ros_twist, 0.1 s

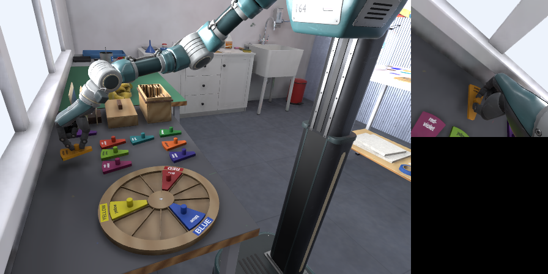R 636 -258 56, 0 1 -100, 100 -2 0, 2, tips 15 34 124, 16 58 125, 6 44 71, -9 41 63, -21 39 56. Base. Camera 573 451 425, -40 -79 -46, -90 42 6

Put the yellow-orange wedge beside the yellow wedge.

twist: {linear: {x: -0.064, y: 0.126, z: 0.073}, angular: {x: -0.01, y: -0.02, z: -0.40}}
gripper: {position: 0.000}
thumb: {thumb_x: 0.000, thumb_y: 0.000, thumb_z: 0.000}
index: {index_x: 0.000, index_y: 0.000, index_z: 0.000}
middle: {middle_x: 0.000, middle_y: 0.000, middle_z: 0.000}
ring: {ring_x: 0.000, ring_y: 0.000, ring_z: 0.000}
little: {little_x: -0.005, little_y: -0.010, little_z: -0.005}
cmd_vel: {linear: {x: 0.000, y: 0.000}, angular: {z: 0.00}}
